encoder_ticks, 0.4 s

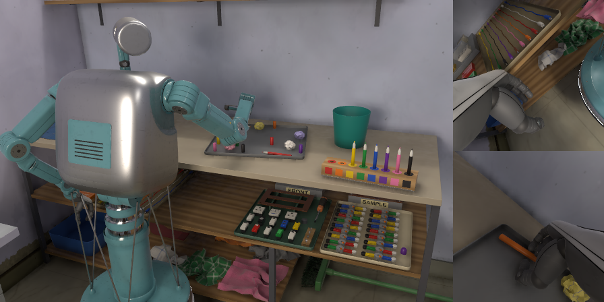R joints 57 17 -19 68 41 -63 -2, 704 -192 766, 6 24 -97, 96 26 12, 12, tips 18 28 106, 18 66 108, 6 44 74. L joints -44 24 -2 104 5 -23 20, 111 323 479, -26 0 -97, -97 0 26, 46, tips 15 -16 124, 21 -77 125, 4 -77 125. Torso joints 185. Base. Camera -1123 -945 1456, 84 38 -38, 40 -92 -4
2698,2243,1828,2827,2514,1335,2020,12,18,28,106,18,66,108,6,44,74,1542,2326,2024,3232,2106,1792,2272,46,15,-16,124,21,-77,125,4,-77,125,185,0,0,2048

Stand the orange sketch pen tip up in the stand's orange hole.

2706,2244,1821,2821,2511,1301,2033,12,18,28,106,17,66,108,6,44,74,1542,2326,2024,3232,2106,1792,2272,46,15,-16,124,21,-78,125,4,-77,125,185,0,0,2048
